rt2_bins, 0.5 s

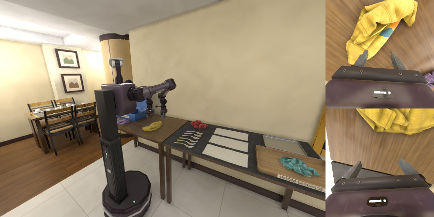R 490 -183 151, 0 0 -100, 93 37 0, 110. L 490 27 119, -1 0 -100, -68 74 1, 67. Base. Camera -664 -966 656, 80 55 -26, 56 -83 -3

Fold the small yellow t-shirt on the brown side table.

0 129 121 128 129 128 158 0 141 115 116 128 128 62 123 128 128 128
